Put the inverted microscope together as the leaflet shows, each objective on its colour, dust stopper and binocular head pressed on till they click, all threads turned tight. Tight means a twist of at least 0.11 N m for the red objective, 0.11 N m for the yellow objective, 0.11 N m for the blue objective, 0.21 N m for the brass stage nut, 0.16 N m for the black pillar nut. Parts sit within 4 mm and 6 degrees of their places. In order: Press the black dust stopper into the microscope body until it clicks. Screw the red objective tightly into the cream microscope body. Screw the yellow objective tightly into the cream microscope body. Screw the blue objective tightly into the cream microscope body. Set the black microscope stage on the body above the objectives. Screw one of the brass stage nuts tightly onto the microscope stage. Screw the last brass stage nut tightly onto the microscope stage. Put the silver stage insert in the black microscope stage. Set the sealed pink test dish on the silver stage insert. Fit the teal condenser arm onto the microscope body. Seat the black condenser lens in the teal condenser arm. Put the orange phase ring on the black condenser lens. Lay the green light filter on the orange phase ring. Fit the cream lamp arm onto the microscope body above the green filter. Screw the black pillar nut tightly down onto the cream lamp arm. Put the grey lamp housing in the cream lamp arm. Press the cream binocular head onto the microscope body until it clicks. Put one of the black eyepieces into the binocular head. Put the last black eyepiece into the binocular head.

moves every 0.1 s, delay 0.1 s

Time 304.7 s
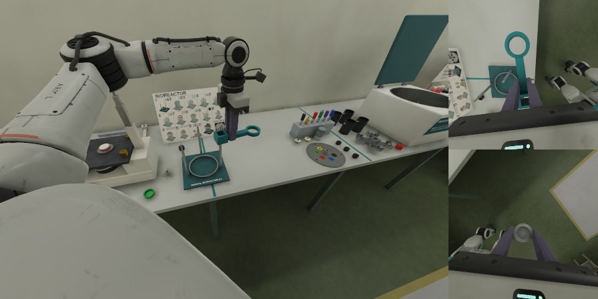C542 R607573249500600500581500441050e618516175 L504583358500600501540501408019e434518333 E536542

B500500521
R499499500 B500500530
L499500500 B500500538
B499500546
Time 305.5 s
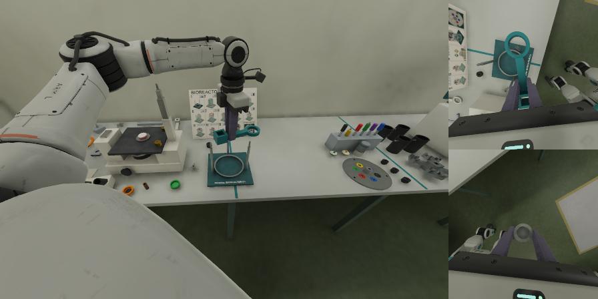C542 R607573249500600500581500441050e618515175 L504583358499600501540501408019e434518332 E536542

B500500574
R499499500 L499499500 B499500577
B499500578
B500500579
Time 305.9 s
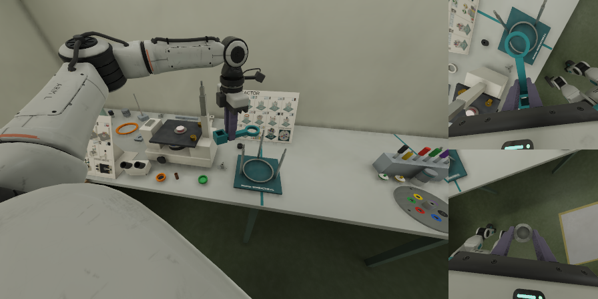C542 R607573249500600500581500441050e619515179 L504583358500600500540501408019e430518330 E536542

B500500578
B500500577
B500500574
B500500571
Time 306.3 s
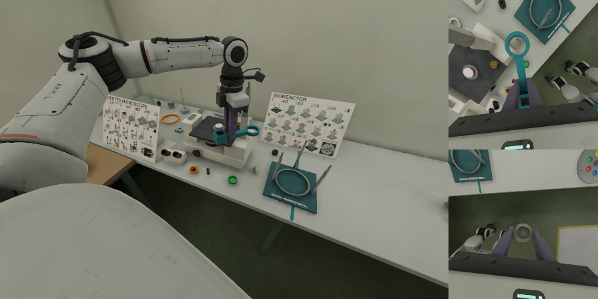C542 R607573249500600500581500441050e619515179 L504583358500600500540501408019e430518330 E536542

B499500566
B499500561
R500500499501500500500 B500500555
B500500548
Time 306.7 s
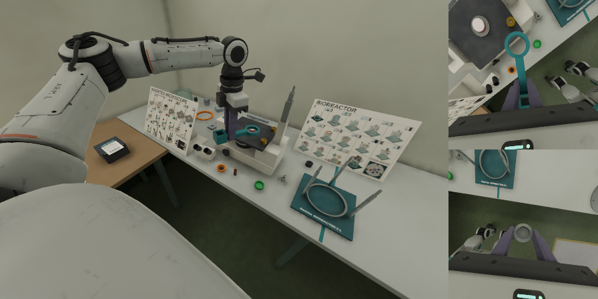C542 R607573249500600500581500441050e618515175 L504583358500600500540501408019e433518332 E536542

L501500500 B500500540
B500500531
R500499499 L501499500 B500500523
B500500514
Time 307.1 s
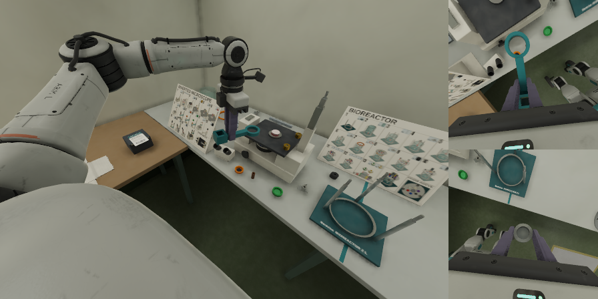C542 R607573249500600500581500441050e618515175 L504583358500600500540501408019e434518332 E536542

L502499499 B501500506
B507500501
B518500500
B532500500
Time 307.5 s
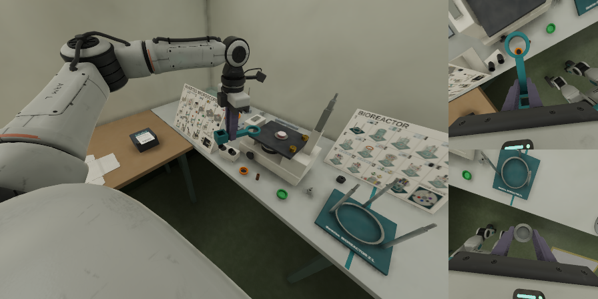C542 R607573249500600501581500441050e618516175 L505583358500600501540501408019e435518333 E536542

B544500501
L501501502499500500500 B553500502
R501500500 B558500502
L500500500 B560500501
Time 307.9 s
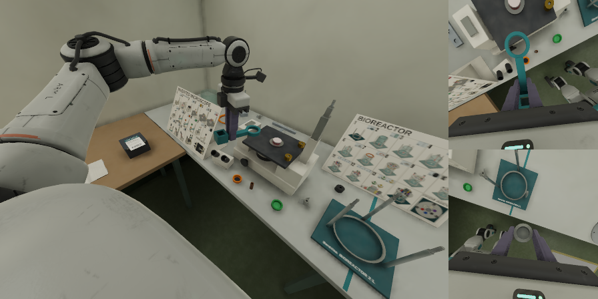C542 R607573249500600501581500441050e618516175 L504583358500600500540500408019e434518332 E536542

B559500501
B556500501
B549500501
B539500501
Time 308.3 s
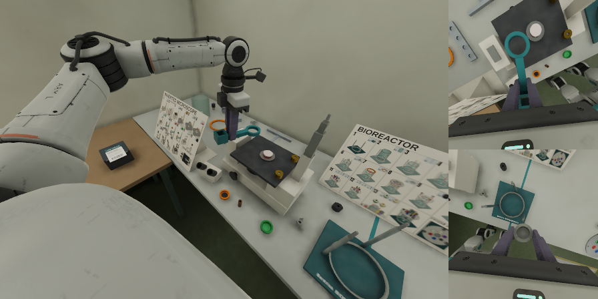C542 R607573248500600500581500441050e619516176 L504583358500600500540500408019e435518334 E536542

B528500501
B515500501
hold
hold
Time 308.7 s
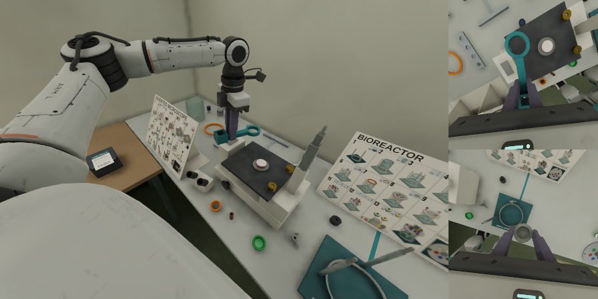C543 R607573248500600500581500441050e617515174 L504583358499600500540500408019e434518332 E536542

hold
hold
hold
hold
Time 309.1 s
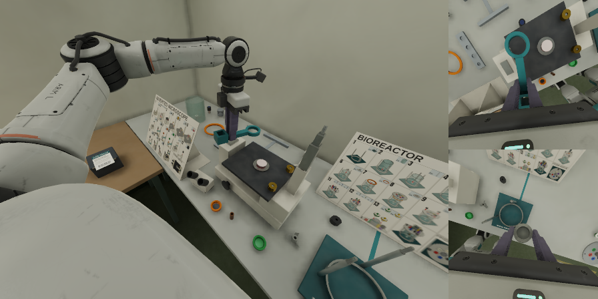C542 R607573248500600500581500441050e618516174 L504583358500600500540500408019e434518332 E536542

hold
L502490498500494500500
L505478497500487500500
L508466495500480500500
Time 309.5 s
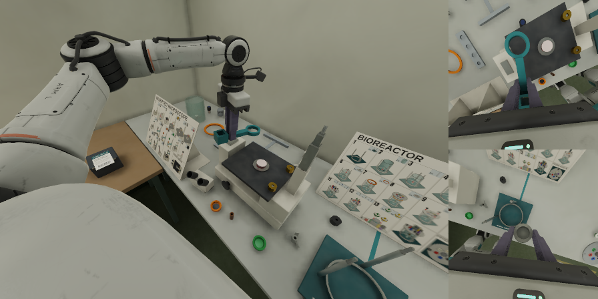C542 R607573248500600500581500441050e618516174 L505582358500600500543500410019e434517332 E536542

L510459493500475500500
L511455492500472500500e513477494
L511454492500471500500e515475492
L511454492500471500500e516476491
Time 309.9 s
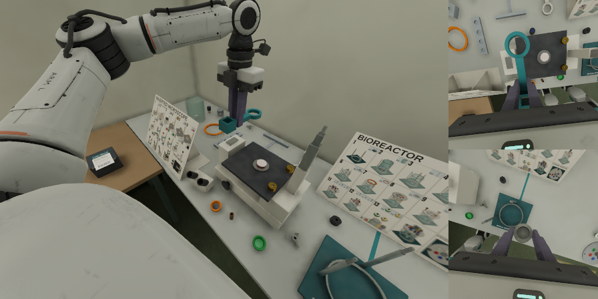C542 R607573248500600500581500441050e618516174 L509565355500600500573500431019e439509330 E536542

L512455492500472500500
L514459490500472500500
L518464488500471500500
L523473485501471500500
